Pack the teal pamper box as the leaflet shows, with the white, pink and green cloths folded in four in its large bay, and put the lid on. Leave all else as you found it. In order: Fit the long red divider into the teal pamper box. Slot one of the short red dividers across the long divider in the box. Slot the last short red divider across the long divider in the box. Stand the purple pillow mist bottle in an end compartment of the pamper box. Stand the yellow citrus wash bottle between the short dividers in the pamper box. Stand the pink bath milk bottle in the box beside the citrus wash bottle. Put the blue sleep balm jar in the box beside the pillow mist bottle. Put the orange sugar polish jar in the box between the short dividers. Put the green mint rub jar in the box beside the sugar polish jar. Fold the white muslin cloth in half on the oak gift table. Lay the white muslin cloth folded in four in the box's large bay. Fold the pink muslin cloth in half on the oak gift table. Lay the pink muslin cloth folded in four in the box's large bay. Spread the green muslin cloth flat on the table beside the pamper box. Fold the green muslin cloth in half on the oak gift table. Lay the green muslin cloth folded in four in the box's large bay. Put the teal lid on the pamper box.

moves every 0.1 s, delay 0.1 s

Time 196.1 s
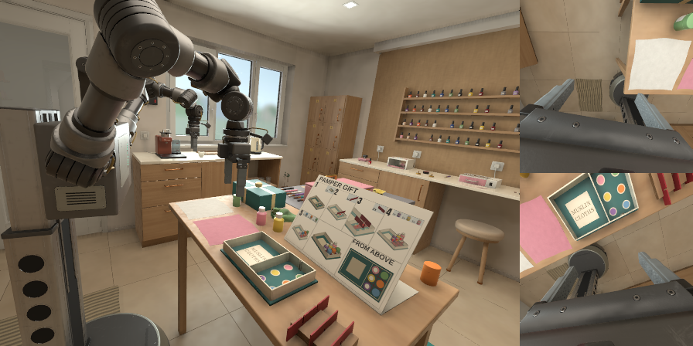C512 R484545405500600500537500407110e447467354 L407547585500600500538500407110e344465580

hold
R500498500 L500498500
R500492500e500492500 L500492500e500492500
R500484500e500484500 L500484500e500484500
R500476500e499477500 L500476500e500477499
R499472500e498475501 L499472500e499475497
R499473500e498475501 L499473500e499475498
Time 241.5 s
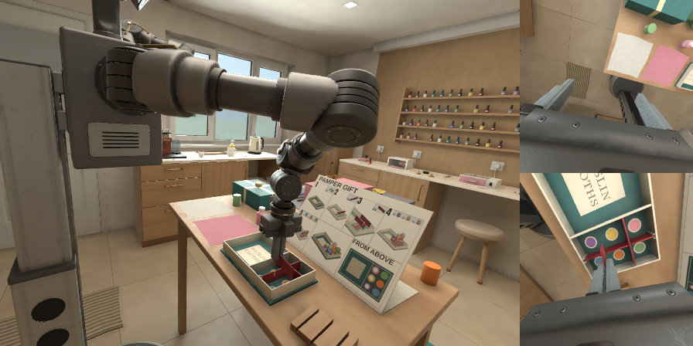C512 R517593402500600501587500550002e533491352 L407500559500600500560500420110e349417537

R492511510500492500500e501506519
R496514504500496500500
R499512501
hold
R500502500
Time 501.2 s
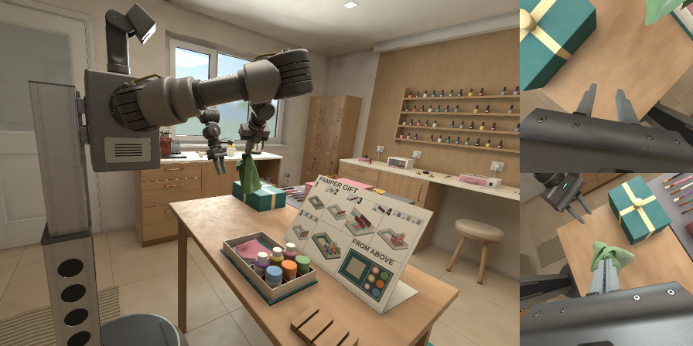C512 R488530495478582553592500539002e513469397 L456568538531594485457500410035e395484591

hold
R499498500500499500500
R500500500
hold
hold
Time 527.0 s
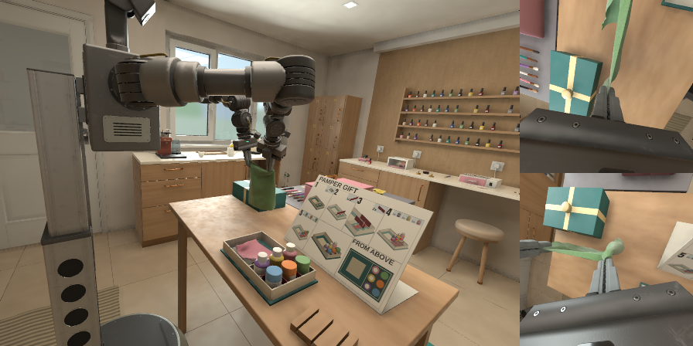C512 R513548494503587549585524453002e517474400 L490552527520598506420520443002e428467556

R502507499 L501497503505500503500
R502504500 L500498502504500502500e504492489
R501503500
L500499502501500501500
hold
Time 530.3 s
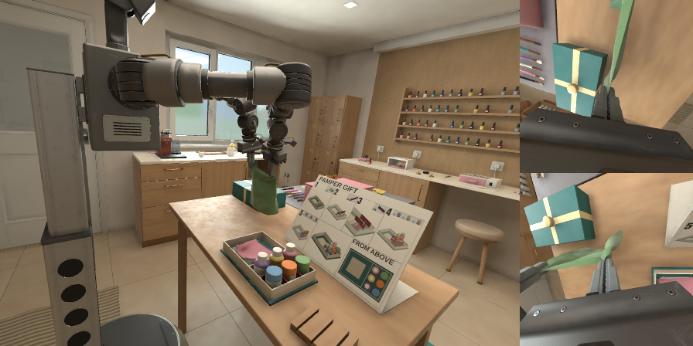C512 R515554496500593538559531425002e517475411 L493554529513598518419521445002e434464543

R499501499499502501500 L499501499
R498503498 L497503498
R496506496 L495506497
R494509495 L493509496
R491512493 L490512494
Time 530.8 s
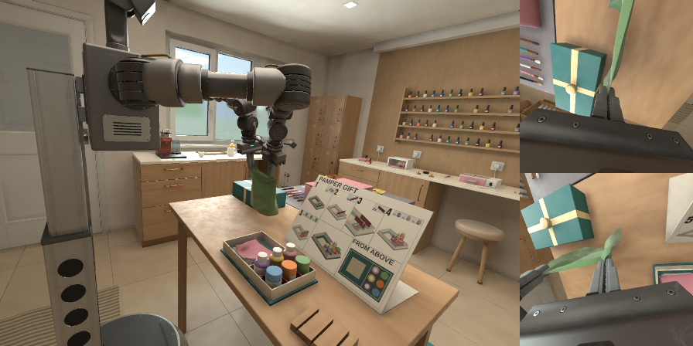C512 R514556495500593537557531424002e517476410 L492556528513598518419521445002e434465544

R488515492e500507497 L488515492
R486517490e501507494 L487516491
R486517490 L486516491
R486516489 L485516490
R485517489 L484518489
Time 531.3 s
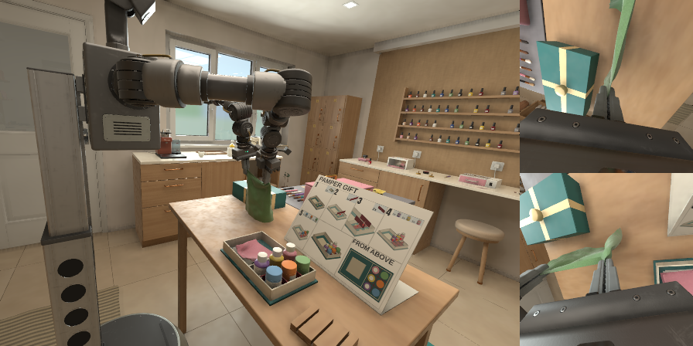C512 R508563491500593537557531424002e517481408 L486563524513598518419521445002e434469545

R486516489 L485516490
R485517489 L485515490
R485516489 L485516491
R486516489 L485516490
R486516489 L485517490
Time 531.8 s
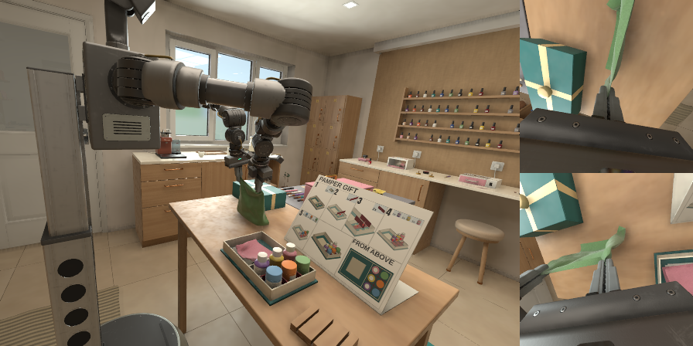C512 R501572486500593537557531424002e517487404 L478572519513598518419521445002e434475546

R486517489 L485516490
R485517490e500509497 L485516490
R485517490 L485516490
R485516490 L485516490
R486516489 L485516490
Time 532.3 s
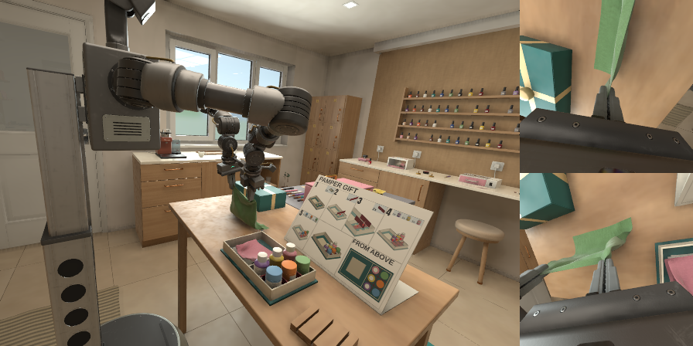C512 R493580481500593537557531424002e517492403 L471580514513598518419521445002e434482545

R486517489 L485517490
R486517489 L485517490
R485517489 L485517490
R486517489 L486516490
R486517489 L485516490
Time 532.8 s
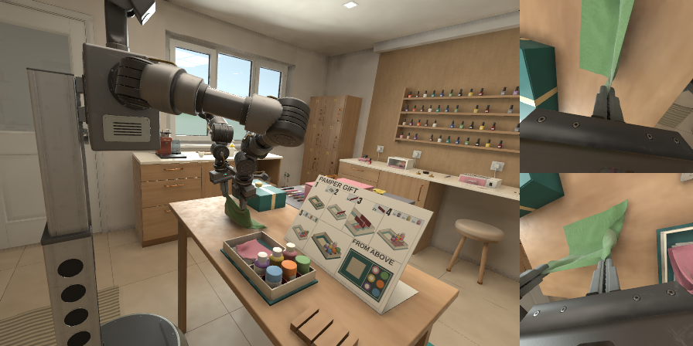C512 R486588476499593537557531424002e515500400 L464589509513598518419521445002e435489543

R486517489 L485516491
R485516489 L485516491
R485516489 L485516490
R486516489500499499500e496514494 L485516490
R486516490501498499500e495515492 L485516490
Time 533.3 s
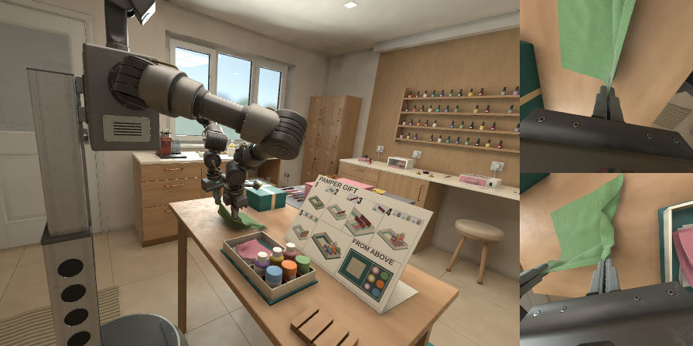C512 R479597471500593537557531424002e513508397 L456597504513598518419521445002e435496540

R486516489503497498500e494515487 L485516490
R485516489504497498500e492518482 L485515489
R485515488504496498500 L484515489
R485514489504496498500 L484514489
R485513489503497498500 L484513489
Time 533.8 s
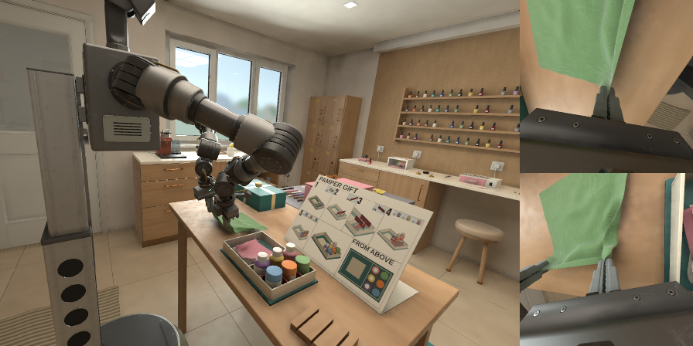C512 R471604466500591542562533429002e509516389 L449605499513598518419521445002e435504536

R486511489502498498500 L484511490
R487509490 L486509491
R489507492 L488507492
R492504494 L492504495
R495503496 L495502497
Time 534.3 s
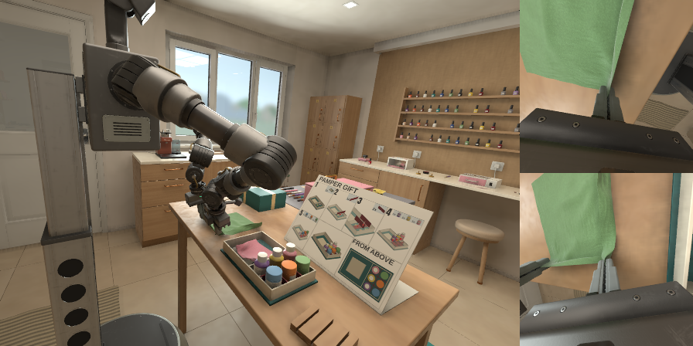C512 R465609461501590544565533431002e505522384 L442609494513598517419521445002e434509533

L497501499
hold
hold
hold
hold
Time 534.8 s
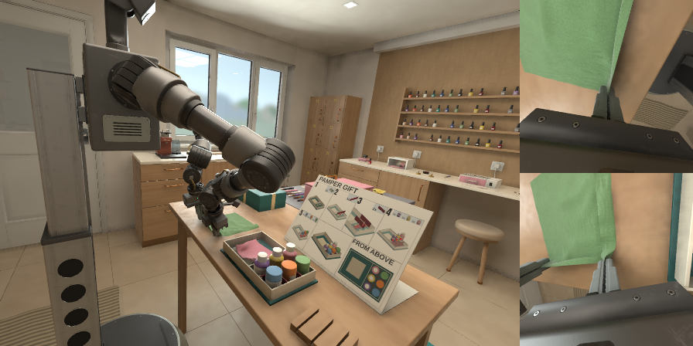C512 R464610461500590544565534431002e505522383 L441610494513598517419521445002e434509532

hold
R500500500500500500511
hold
hold
hold
R499499500500500500513
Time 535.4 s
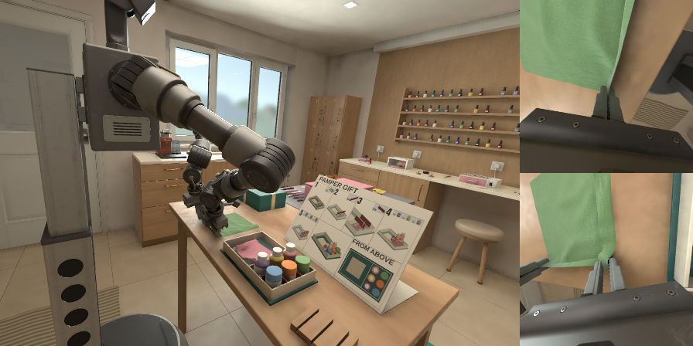C512 R464610460500590544565534431013e505522383 L441610494513598518419521445002e434509532

R500498500
R500498500499500500500
R500499501498500500500
R500501501496500500505
R501502500493500500500
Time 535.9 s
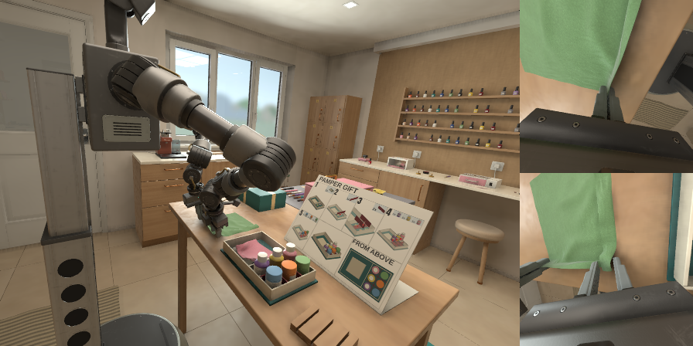C512 R464609461500591542565532431031e506522386 L441610494513598518419521445002e434509532

R502502499490500500505
R502502500488500500500e511488545
R502502500487500500504
R503502500487500500500
R503502499487501500505
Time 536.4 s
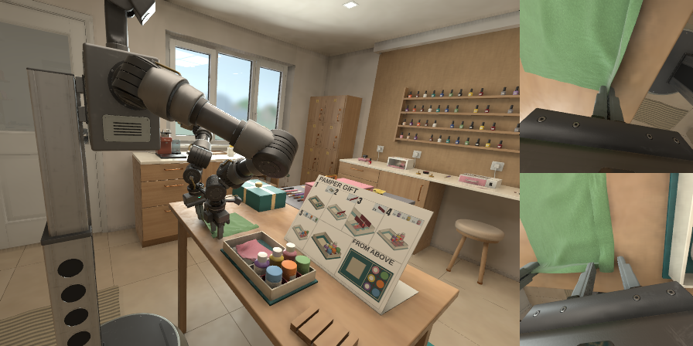C512 R465610460500597524565519426040e510517405 L441610494513598518419521445002e434509532

R502502499487501500500
R503502499487500499504
R503501499488500499500
R502501500489500500500e495503523
R501501500492500500500e494511509
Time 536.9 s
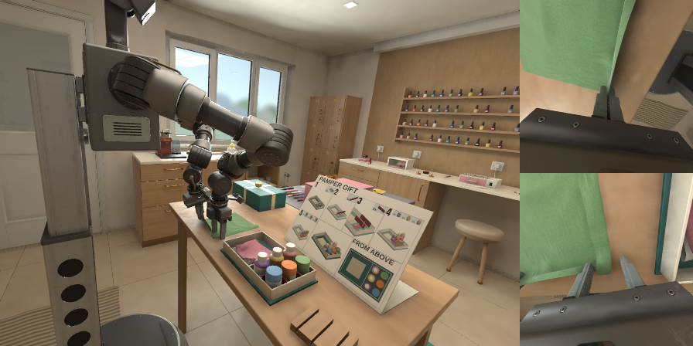C512 R467611460500600504564503423049e510515422 L441610494513598517419521445002e434509532

R500501499495500500500e494515499
Re496510498
hold
hold
hold
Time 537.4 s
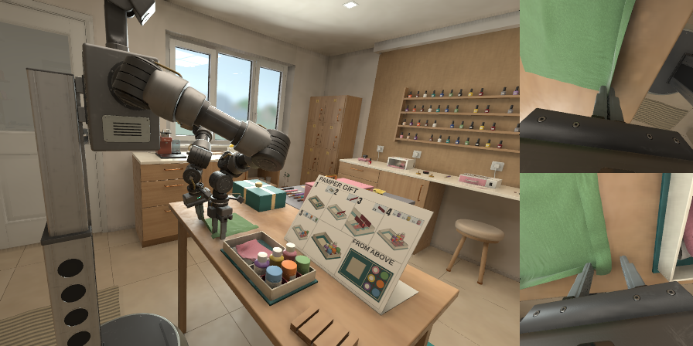C512 R467611460500600500564500423049e508519422 L441610494513598518419521445002e434509532

hold
R503501499500497500500
R506501498500495500500
R508501497500496500500
R506500497500498500497
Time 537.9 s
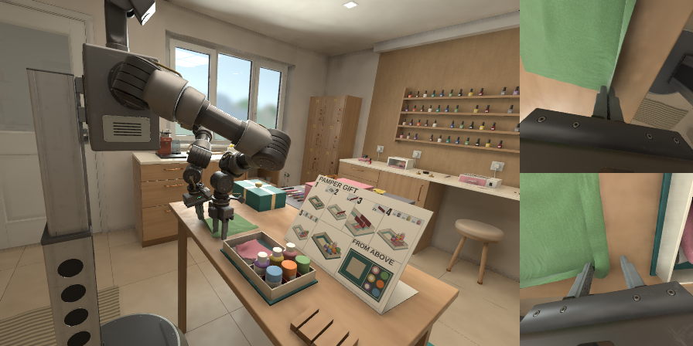C512 R468612459500600500567500426049e509518420 L441610494513598518419521445002e434509532

R505498498
R504497498500500500497
R504497497
R505497497500500500497
R505497496
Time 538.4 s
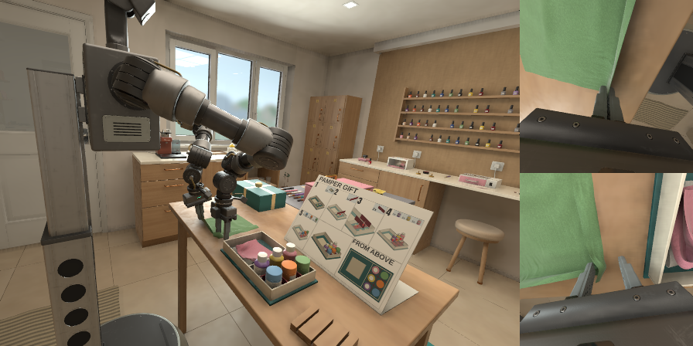C512 R471610458500600500568500426040e510517418 L441610494513598517419521445002e434509532

R506497495500500500496
R506499494
R506500494500500500496
R506502494
R506503495500500500496
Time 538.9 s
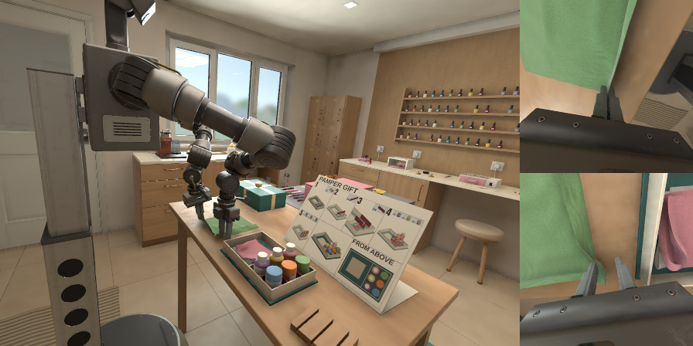C512 R474610455500600500568500426032e511515413 L441610494513598517419521445002e434509532

R506504495
R505504496
R503503497
hold
hold
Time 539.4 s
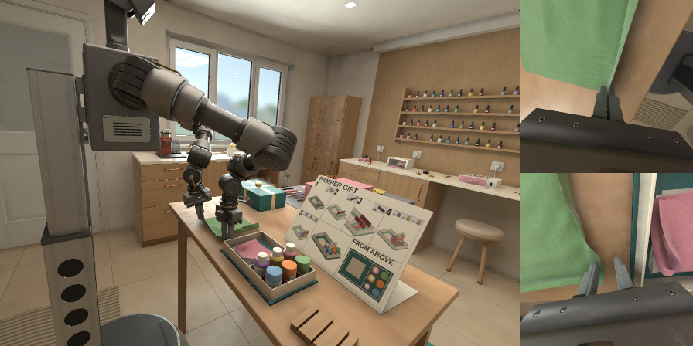C512 R476612453500600500568500426028e511516411 L441610494513598518419521445002e434509532

hold
hold
hold
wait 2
R500495500 L500501500497501498514
R500489500 L500501500495501496530e493505518
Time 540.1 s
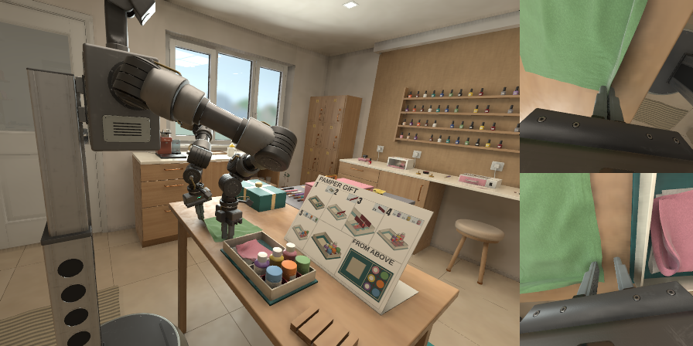C512 R476612453500600500568500426028e511515411 L441610494513598517419521445002e434509533

R500481501 L499500500495501497500
R500475501500499500500 L498499500497501499520
R501473502500495500500 L497498498498500502500
R503476503499490500500 L496499496498500503500
R504483505499486500500 L494500495497500504500
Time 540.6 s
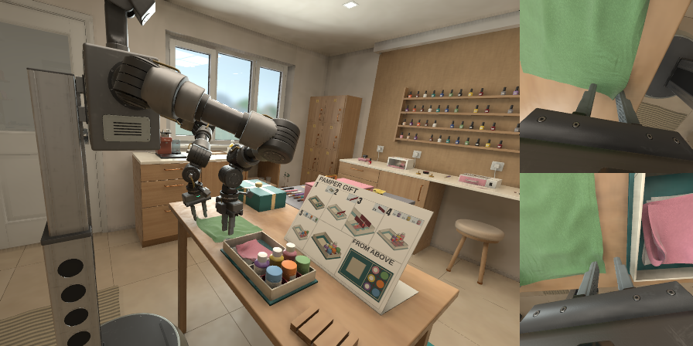C512 R476601454500600500571500429028e513508412 L440610493515598511419518444036e432511538

R505490508500482500503e503488507 L491501494496500505500
R505494508500480500500 L489501493496500505500
R505495508500480500500 L489501492497500505500
R505495507500480500500 L490500493497500504500
R505494508500480500500e502487509 L491498494497500504500
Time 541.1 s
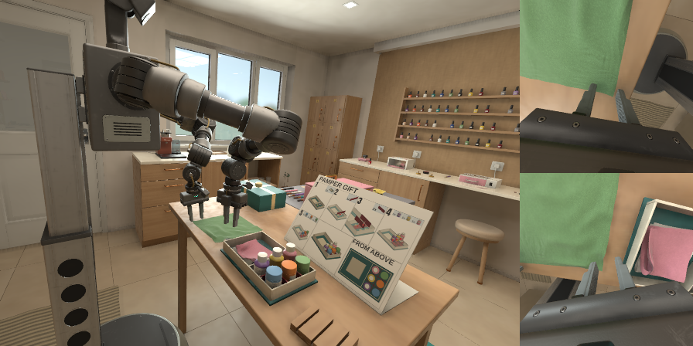C512 R479596457500600500589500455031e514504415 L436610490507600505418509444036e431512540

R505494508500481500500e502486509 L493494496498500503500
R505494508500480500500 L495489497498500503500
R505495508500480500500 L499487499
R505495507500480500503 L503486501499500502500
R506495507500481500500 L507481504499500502500
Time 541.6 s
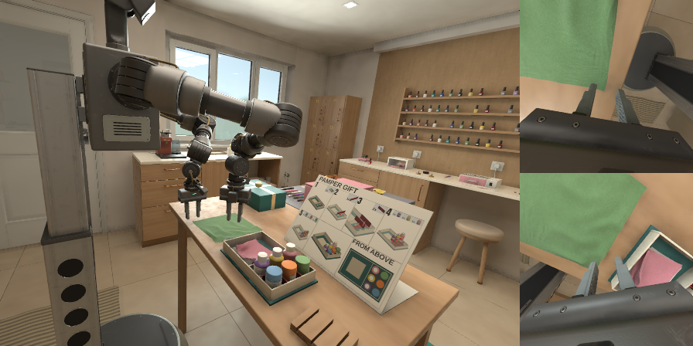C512 R481594461500600500599500488031e515499418 L434606489502600502418503443036e431509541

R505495507500481500500 L510475507498500502500
R505495508500480500500 L516476512
R505494508500480500500 L522480516
R505494508500480500500 L526485518
R505495508500481500500 L529487520e500481509
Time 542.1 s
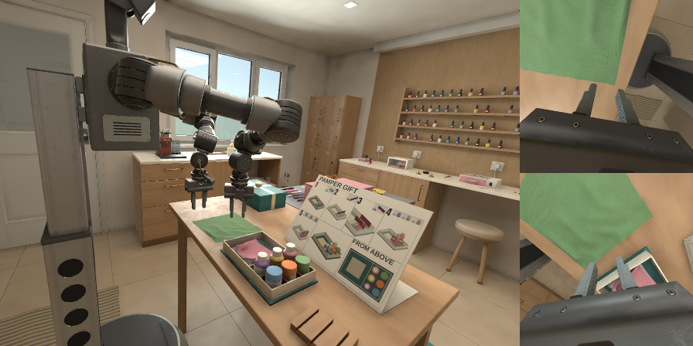C512 R484591465500600500598500522034e515496420 L441595494500600500418500443036e431499548

R505495507500481500500 L530489520
R505495507500481500500e500492506 L530490521
R505495506500483500500e500492505 L529490520500500500500
R504496505500487500503e500493504 L526491518
R502498503500491500500 L521492514
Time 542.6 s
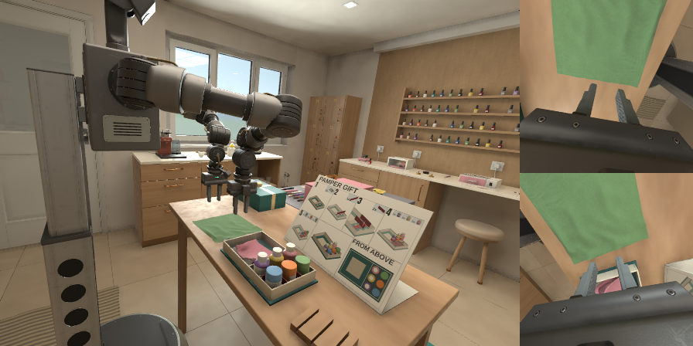C512 R487589468500600500586500551034e515493422 L456590503500600500418500443036e431492551

R501499502500494500500 L514495509
L507497505
L502499502
R500499500
hold
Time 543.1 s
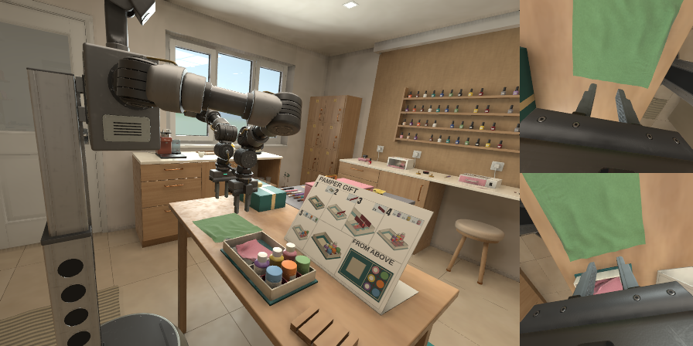C512 R487588469500600500582500557037e515492423 L461588507500600500417500443036e431491551

hold
hold
hold
R499503500 L499503499
R498506500500499500500 L498506499500499500500
R498512500500498500500 L497512497500498500500
